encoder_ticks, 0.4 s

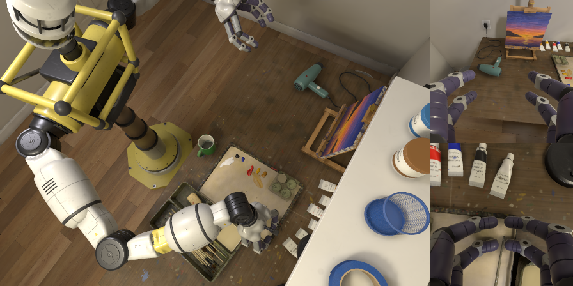R joints 75 32 -70 77 56 -85 139, 957 -331 824, 38 -8 -92, -14 -99 3, 12, tips 29 -19 211, 29 19 210, -29 19 211, -29 -19 210. L joints 68 80 -44 137 -113 74 -41, 658 460 1124, 78 -11 -61, -14 -99 0, 130, tips 29 78 235, 29 -78 235, -29 -78 235, -29 77 234. Torso joints 565. Camera 891 -404 2075, -22 29 -93, 93 36 -11
2897,2408,1253,2929,2688,1084,3633,12,29,-19,211,29,19,210,-29,19,211,-29,-19,210,2823,2962,1551,3612,761,2890,1584,130,29,78,235,29,-78,235,-29,-78,235,-29,77,234,565

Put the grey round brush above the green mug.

2890,2408,1253,2927,2683,1091,3633,12,29,-19,211,29,19,211,-29,19,211,-29,-19,211,2823,2962,1551,3612,761,2891,1584,130,29,78,235,29,-77,235,-29,-78,235,-29,78,234,565
